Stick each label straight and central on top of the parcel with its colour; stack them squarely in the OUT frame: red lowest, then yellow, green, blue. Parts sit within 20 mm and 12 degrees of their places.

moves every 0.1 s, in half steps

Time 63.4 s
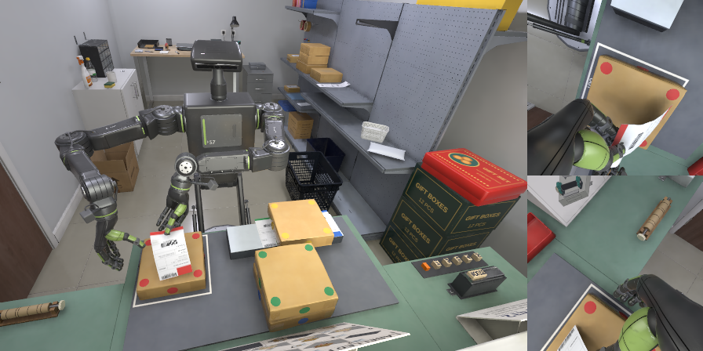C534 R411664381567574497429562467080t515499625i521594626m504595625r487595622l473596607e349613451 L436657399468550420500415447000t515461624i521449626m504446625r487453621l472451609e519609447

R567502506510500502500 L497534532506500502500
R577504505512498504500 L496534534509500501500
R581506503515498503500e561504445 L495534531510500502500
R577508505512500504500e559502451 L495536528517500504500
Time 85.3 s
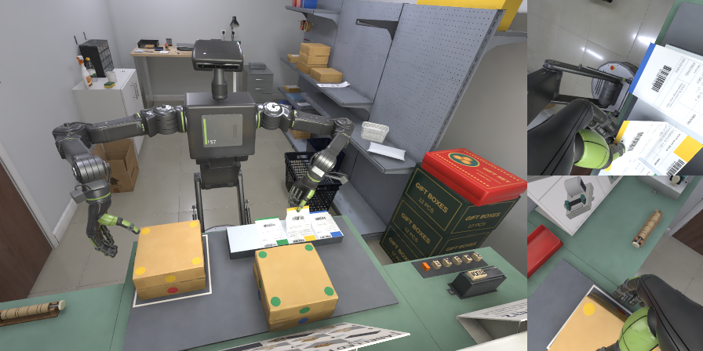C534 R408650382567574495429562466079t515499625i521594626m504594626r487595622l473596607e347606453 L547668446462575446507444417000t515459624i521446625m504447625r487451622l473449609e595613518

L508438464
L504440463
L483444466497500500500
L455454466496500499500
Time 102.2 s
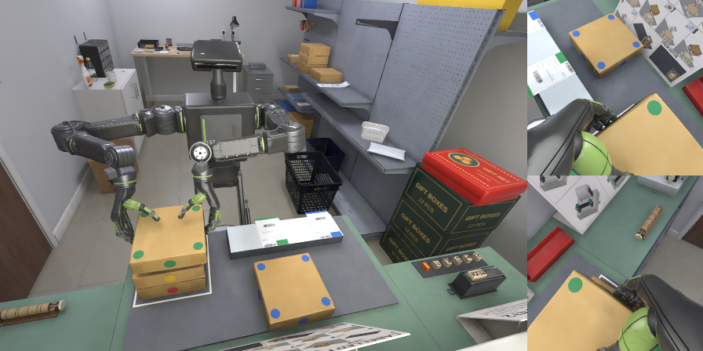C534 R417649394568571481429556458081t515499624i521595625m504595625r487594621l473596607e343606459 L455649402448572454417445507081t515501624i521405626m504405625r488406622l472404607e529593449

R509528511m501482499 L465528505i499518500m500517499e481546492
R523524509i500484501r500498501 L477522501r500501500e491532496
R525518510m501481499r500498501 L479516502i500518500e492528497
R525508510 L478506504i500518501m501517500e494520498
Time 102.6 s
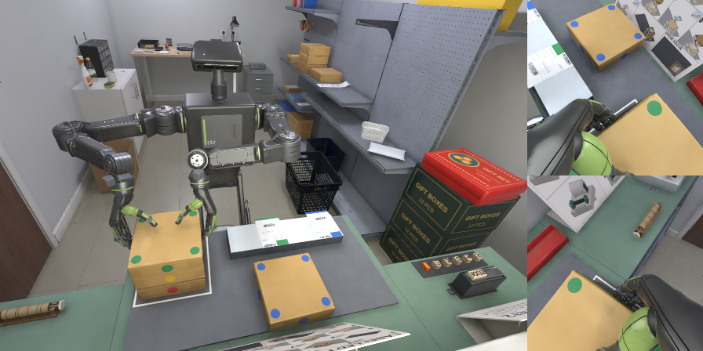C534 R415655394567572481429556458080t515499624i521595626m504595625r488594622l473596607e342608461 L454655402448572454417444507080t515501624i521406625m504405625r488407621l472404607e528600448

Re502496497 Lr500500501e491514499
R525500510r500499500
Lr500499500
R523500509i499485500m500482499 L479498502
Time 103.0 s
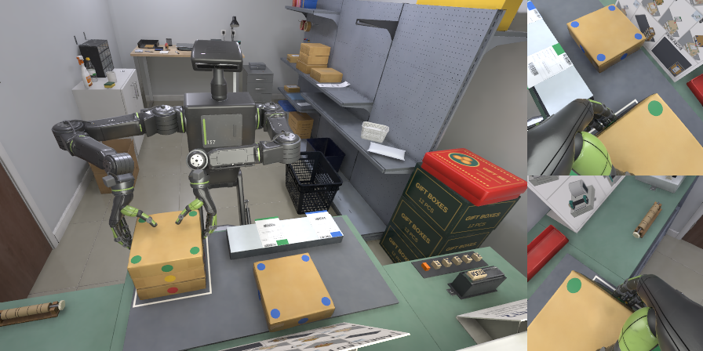C534 R415655394567571481429556458080t515499624i522594626m505594625r488594622l473596607e342607461 L454655402449572453417445507079t515501624i521406625m504406625r488406622l472404607e528601448

R509498504 L493498507
R494498501i499486500m499482499r499500500 L508496510t500494500i499510501m500509500r500505500l500505502
R483494500m499485499r499501500 L522492511t500488500i500501500m500501500r500511500l500511503
R477488498i500494501m500490499 L532486510t500488500i500497500m500496500r500511500l500511502
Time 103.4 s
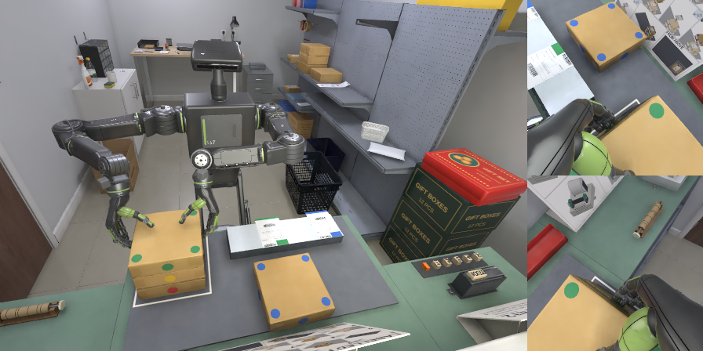C534 R413655394569570483431558457068t515499624i521582626m504582625r487593622l473596607e340607463 L456655403446570454419443509068t515495624i521411626m504411626r488412622l472410609e532601448

R478486497i500502500m500498499r500501500 L531468512t500489500m500495500r500511500l500513500
R487484498i500511500m500511501 L527454514502496501500t500489500i500497500r500511500l500510500
R494480501i500512499m500514501 L536464528512482501500t500498500i500501500m500502500r500494500l500494500
R499476502m500512500 L551488546522468501500t501486498i500511500m500508499r500492500
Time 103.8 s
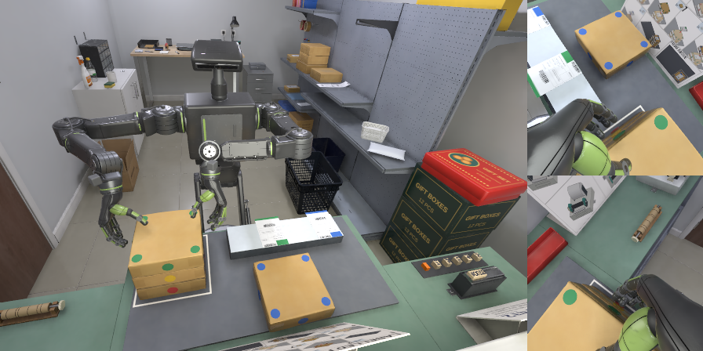C534 R409653393570569483432559456072t515499625i521589626m504585625r487594622l473596607e339606466 L461649406446570453419442506060t515483624i521408626m504407626r488424622l472423610e538598450

R500474503m500506500 L563508556528462502500t500498500i500508500m500510500r500505499l500502499
R500474500 L571520562528458505500t499498500i500509499m500512500l500510500
R500474493502500501500 L574526565529456508500i500510499m500512500r500505500l500509499
R501476488505500503500 L573528563529456511500t500502500i500508500m500507500l500499500
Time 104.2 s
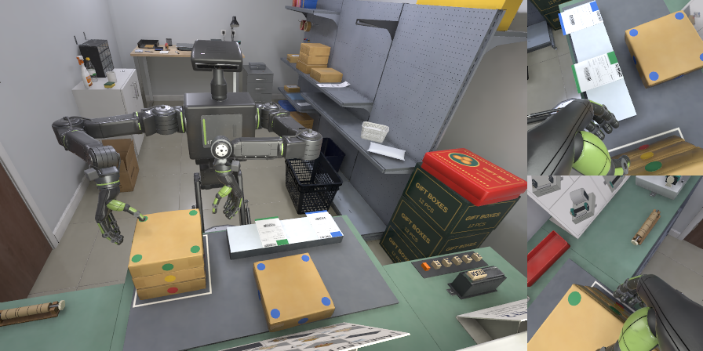C534 R409647392570570484431559457079t515499625i521594625m504594625r487594622l473596607e340606465 L477652419459579454426442467042t515478624i521421625m504422625r488425621l472424609e548601453

R502476484508500503500 L572532561527456514500t502482496i500508499m500503499r500499500l500499500
R502472480509500501500 L572536561525456517500t500500501i500503500m500503500r500503500l500501500
R501470478509500501500 L571536562522456521500t501490498i500507499m500505499
R501470481510498502500 L573536563520456524500t499509501i500500501m500502500
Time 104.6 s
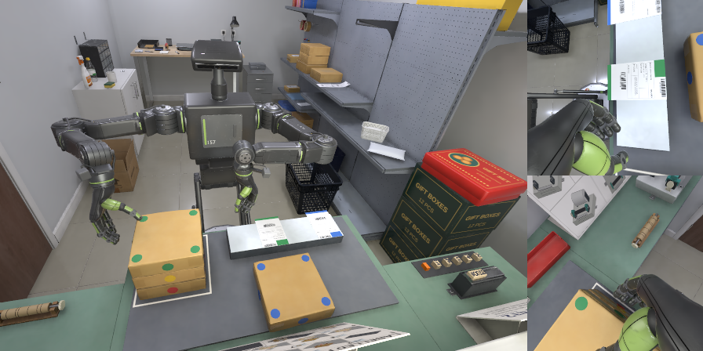C534 R409642388569572488431560461079t515499625i521594625m504594625r487594622l473596607e343604459 L492659432463582456449443436029t516472624i521429625m504428625r488426622l472424609e564609462

R502472484509500504500 L571538562516456526500
R502474484508500503500 L571538562513458526500
R500480486506500502500 L570538561509458529500i500499500
R500482486504500501500 L566536559507460529500
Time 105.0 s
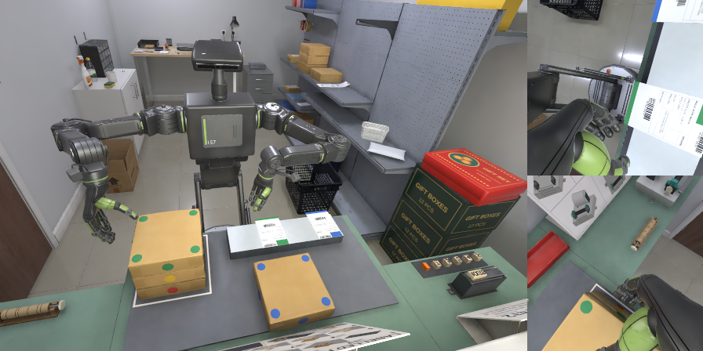C534 R408638384568573493430561464079t515499625i521594625m504594625r487594622l473596607e346603454 L508668445462579452485444419035t515478624i521428626m504428625r488427622l472425609e583617484

R501486488504500501500 L554528548504468522500
R501490491504500501500 L541520536501476516500
R499494494 L521512519501488508500
L507504507500496503500
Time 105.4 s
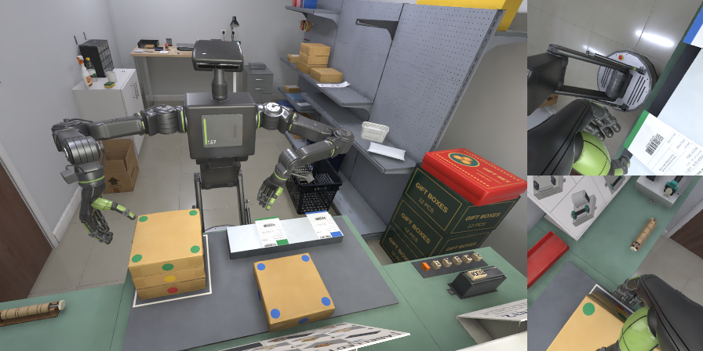C534 R409636382567574495429562466079t515499625i521594625m504594625r487594622l473596607e349602451 L516673452461575446507444417036t515478624i521428626m504428625r488427622l472425609e591619502

hold
hold
R500498503
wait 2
R503498502 L503500502
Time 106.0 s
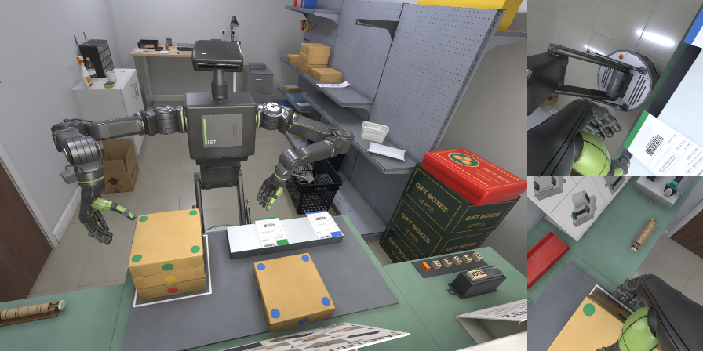C534 R408636381567574495429562466079t515499625i521594625m504594625r487594622l473596607e349602451 L516673452462575446507444417036t515479624i521428626m504428625r488427622l472425609e592619502

hold
hold
hold
L502518501
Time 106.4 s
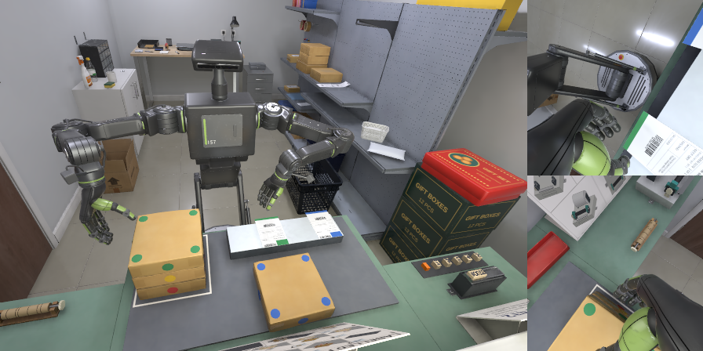C534 R409636381567574495429562466079t515499625i521594625m504594625r487594622l473596607e349602451 L517673452462575446507444417036t515479624i521428626m504428625r488427622l472425609e592619503

L502540501
L502552501e497516500
L501550498e497514498
L504536488e496512492
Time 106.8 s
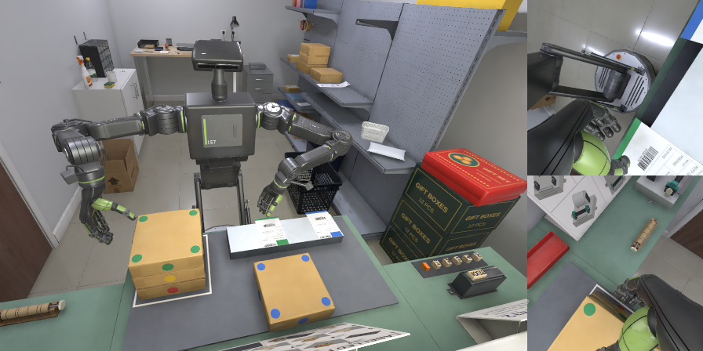C534 R409636381567574495429562466079t515499625i521594625m504594625r487594622l473596607e349602451 L517682452462575446507445417036t515479624i521428626m504428625r488427622l472425609e591622503

L507522480e495508489
L507506476
L506494477
L505484486
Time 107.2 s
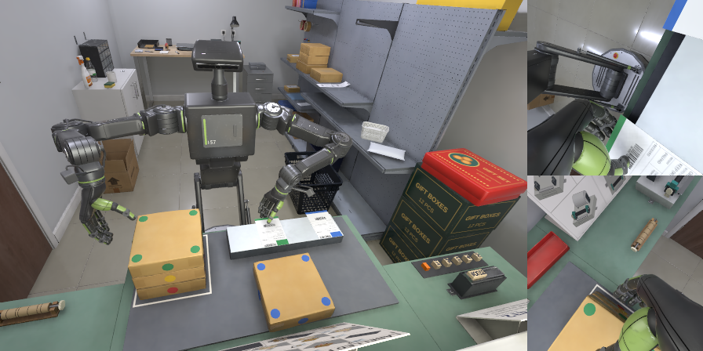C534 R409636381567574495429562466079t515499625i521594625m504594625r487594622l473596607e349602451 L518685447461575447507445417036t515479624i521428626m504428625r488427622l472425609e590623500

L502480497t500495501i500507500m500505501r500506500l500506500
L499484504t500489501i500513500m500511501r500512500l500512500
Lt500488500i500513500m500512500r500512500l500512500
L500500507t500494499i500507499m500506499r500506500l501506500
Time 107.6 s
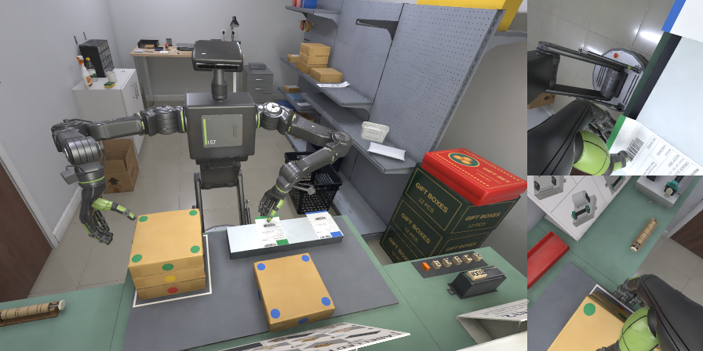C534 R409636382567574495429562466079t515499625i521594625m504594625r487594622l473596607e349602451 L518683446461575446507444417016t515469625i521439626m504438626r488437622l472435609e590622500

Lt500495500i500504500m500505500r500505500l501505500
L500500507t500498499i500502499m500501499
L500498507
Lt500496500i500505500m500505500r500506500l500505500
